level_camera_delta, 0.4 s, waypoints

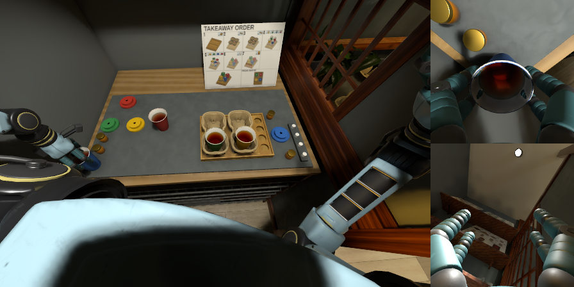R 313 61 169, -29 -94 19, 91 -33 -24, 85, tips 18 -50 131, 19 50 131, -19 50 131, -19 -50 131. L -512 531 242, 0 100 0, 74 0 -67, 56, tips 19 36 131, 19 -37 131, -19 -37 131, -19 36 131. Base. Head 17 60. Camera 1471, 0 87 50, 100 0 0

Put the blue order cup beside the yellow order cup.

R500500500500500500501i500500500m500500500r500500500 L640451542500500500485t500489498i500517497m500517497r500485497 B500500500
